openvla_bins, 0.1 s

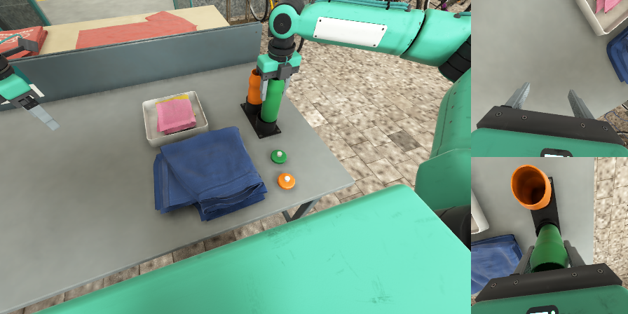R 119 -199 618, 0 58 81, 94 -27 19, 59. L -498 -101 508, 1 58 82, 84 44 -32, 81. Base. Camera 542, 0 -58 -82

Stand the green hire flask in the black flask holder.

128 132 133 128 128 128 130 128 128 128 128 128 128 187 128 128 128
